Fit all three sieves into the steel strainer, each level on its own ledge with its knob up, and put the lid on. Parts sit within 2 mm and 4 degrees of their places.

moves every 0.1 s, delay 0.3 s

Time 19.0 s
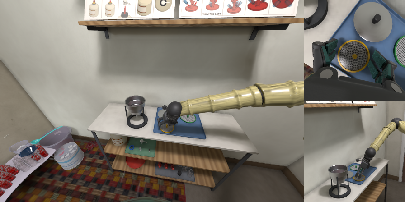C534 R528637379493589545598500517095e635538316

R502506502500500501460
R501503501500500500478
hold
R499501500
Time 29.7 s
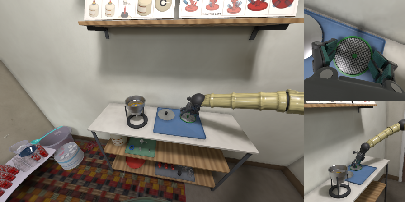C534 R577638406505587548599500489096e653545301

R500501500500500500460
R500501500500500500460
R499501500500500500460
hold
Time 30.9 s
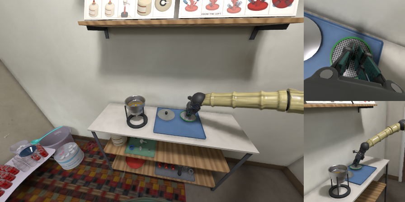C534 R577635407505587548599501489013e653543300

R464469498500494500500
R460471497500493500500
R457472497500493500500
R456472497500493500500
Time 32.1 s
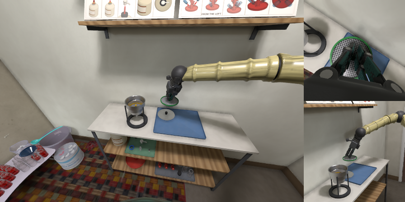C534 R532594404494587548599500514013e632521309

R451490496500493501500
R450496496500493500500
R449500496500493500500
R448501496501493501500
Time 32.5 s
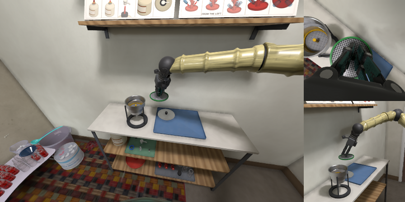C534 R512584403488588547597500525013e620516315

R450502496501493501500
R457505496500494500500e472506516
R465509497500495500500e477508514
R477513498500496501500e484505509
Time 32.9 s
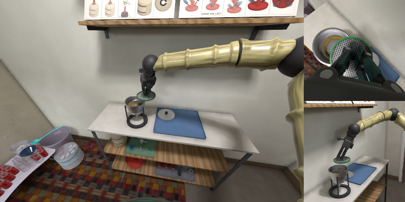C534 R489583401483588545594500535013e604514323

R487512499e491504506
R495510499e497505504
R498509500
R500505500
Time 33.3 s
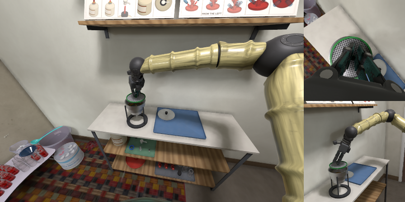C534 R473587400480588544591500542013e593516328

hold
hold
hold
R500503500
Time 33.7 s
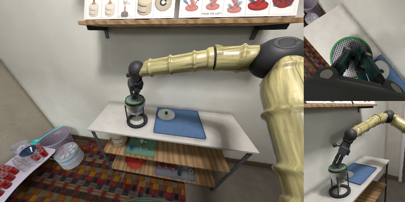C534 R472590400479588544591500542013e592518330

R500504500
R500507500
R501509500
R501511500
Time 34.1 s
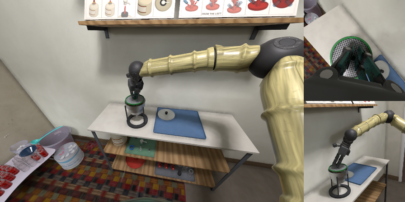C534 R472590400479588544591500542013e592518330

R500512500
R499514499
R500515499
R500512500
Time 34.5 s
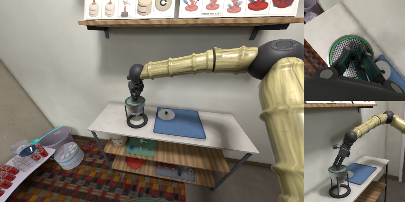C534 R472595400479587544591500542013e592520331

R500508500
hold
R500502499500500500515
hold
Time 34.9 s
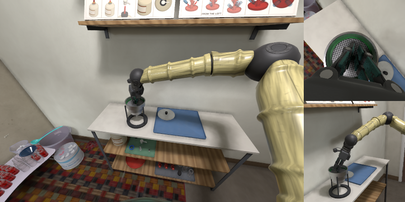C534 R472599400479588544591500542013e592521332

hold
hold
R500500500
hold
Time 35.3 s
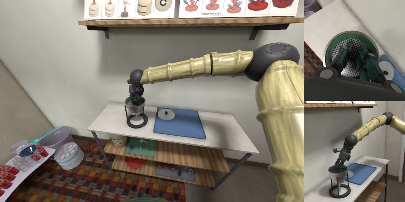C534 R472600400479588544591500542028e592522332

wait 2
R500496500
R500490500500500500506
R503483500
R507479501500501500514
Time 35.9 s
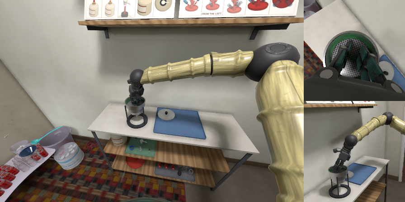C534 R472600400479588544591500542028e592522332

R516478503500502500500
R525480505500503500507
R536486508501504500500
R544495509501505500511
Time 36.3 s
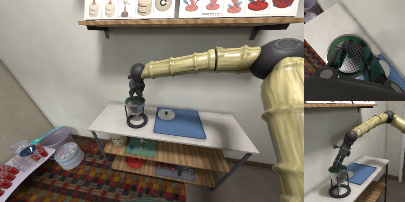C534 R475592400480587544591500542042e594519330

R546502509500506500500
R545507509500506500512
R540516508500506499500
R536525507500506499511
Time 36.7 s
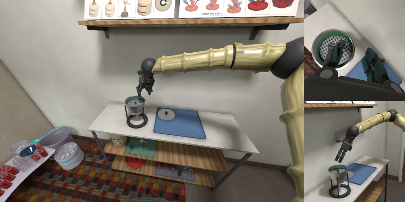C534 R494587404483587546594500534061e608517323

R533533506500506500500e520516498
R531539504500506500512
R530542504500506500500
R528541504500506500500
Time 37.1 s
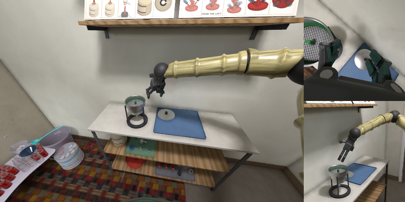C534 R511597407487587548597500526082e618522320

R526540504500506499500
R524539505500505499500
R520538505500504500500
R515535506
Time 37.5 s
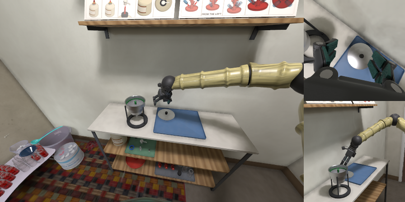C534 R522613409491587548598501518094e623528320

R511530506501501500500
R506524505
R503516503
R501510502
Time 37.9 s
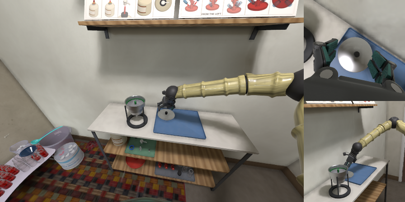C534 R530629411493587549599500513094e627535321

R500505501e501505501
R500502500e500503501
Re500500500
hold
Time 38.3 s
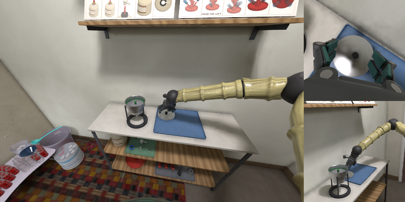C534 R532635413493587549599500513094e627539323

R500501500500500500475
R501505502
R503508505500501500460
R503509505500501500473
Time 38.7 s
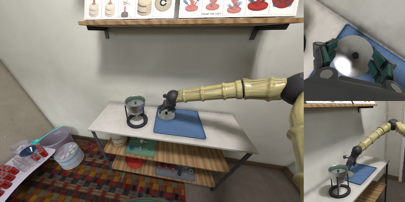C534 R532635413493587549599500513094e627540323

R502507504
hold
hold
R500501500500500500460
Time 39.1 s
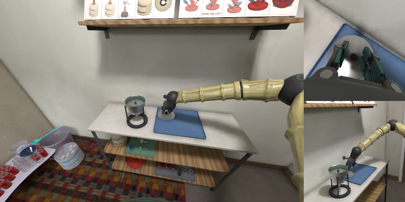C534 R533638415494587549599500512044e627541324

R500501500500500500460
R500501500500500500468
hold
R500500500
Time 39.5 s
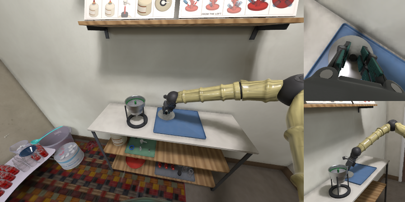C534 R533638415494587549599500512022e627542324

R500496500
R500490500
R499481499
R498473499
R496465499500499500500
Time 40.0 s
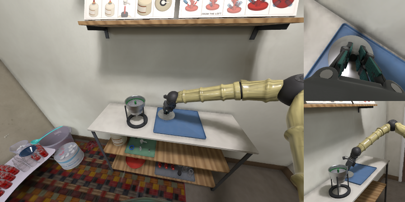C534 R533637415494587549599500512021e627542324

R493460498500498499500
R488457497500497499500e498482493
R484455496500496500500
R483454496500495500500
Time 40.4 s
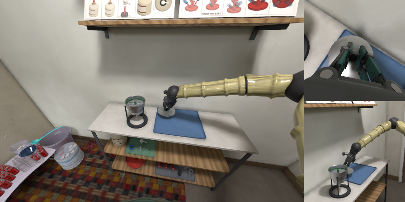C534 R532626415493587550599500513021e627535321

R481454495500495500500
R480454495500495500500
R479458495500495500500
R475464494500495500500
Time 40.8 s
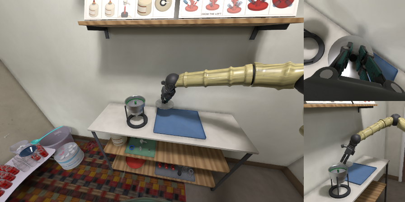C534 R526606413491587549598500518021e625527318

R470472492500494500500
R463481490500494500500
R457490489500495500500
R454498489500495500500
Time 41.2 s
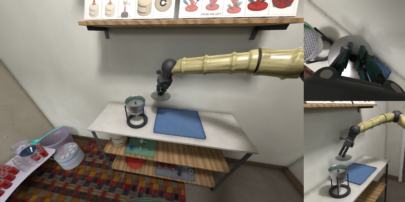C534 R515586410487587548596500527021e619518317

R451500488500495501500
R451501487500495501500e471499514
R453502487500495500500
R460506489500496500500
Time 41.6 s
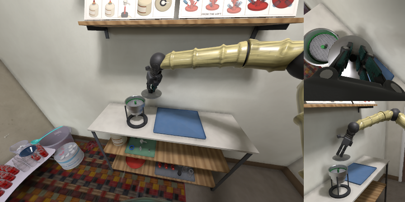C534 R498582406484587547594499534021e610515320

R468508491500496501500
R480511494
R490512497500499500500
R495510499
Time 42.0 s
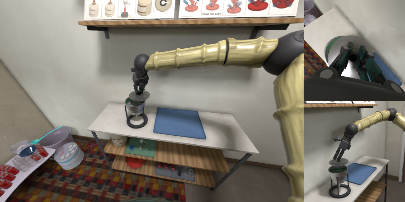C534 R478583401481587545592500540021e597514326

R498507499
R500504499
hold
hold
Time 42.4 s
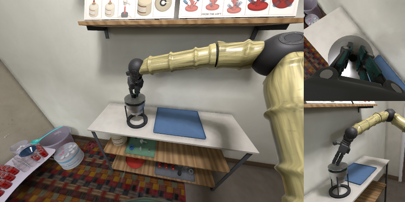C534 R472587400479587545591500542021e592515328

hold
R500502500
R500503500
R500504500
R500506500
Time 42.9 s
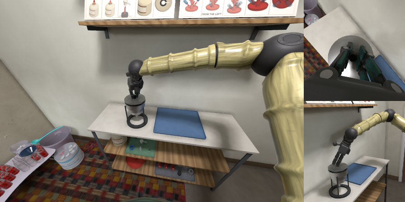C534 R472588400479587545591500542021e592516328

R500507500
R500507500
R500506500
hold
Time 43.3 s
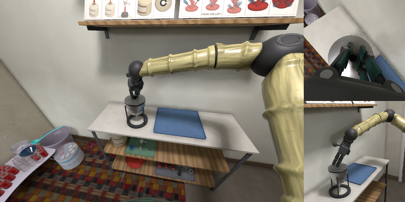C534 R472590400479587545591500542021e592516329

R500502499
R500501499500500500517
R500501500
hold
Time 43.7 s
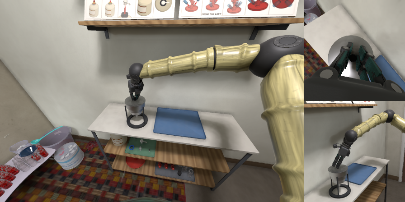C534 R472592400479587545591500542021e592517329

hold
hold
hold
R501497498500500500518
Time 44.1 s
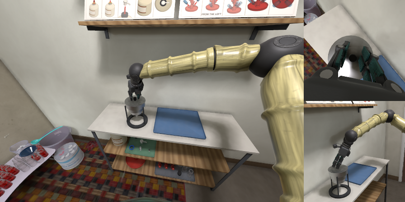C534 R472592400479587545591500542038e592517329

R502492496500500500540
R503484493500500500540
R504477490500500500540
R506469486500500500538
R508466484
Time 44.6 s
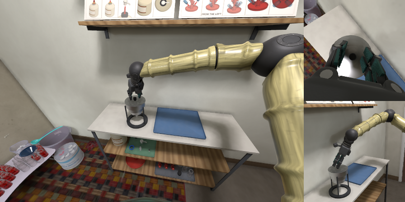C534 R473589399479587545591500542061e593516329

R508468484
R506473486
R504482490
R503489494
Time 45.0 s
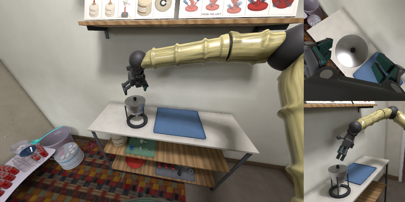C534 R476575393479587545591500542112e597510323

hold
R500500500
hold
hold
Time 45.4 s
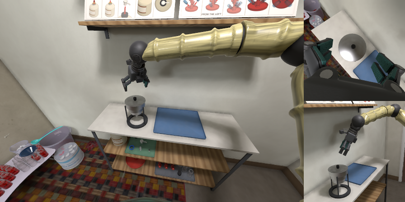C534 R477568389479587545591500542112e600506319

hold
hold
hold
hold
